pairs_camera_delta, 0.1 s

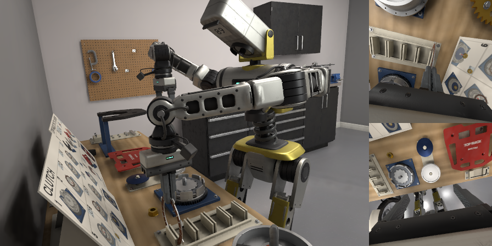R -71 -52 915, 7 98 21, -45 -16 88, 110. L -36 176 565, 7 98 21, -89 15 -43, 2. Base. Camera 416, -7 -97 -22

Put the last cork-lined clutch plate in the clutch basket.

L: position x=-1 y=-12 z=-3 grip=-2 | base forward=+0 left=+0 turn_left=+0.0
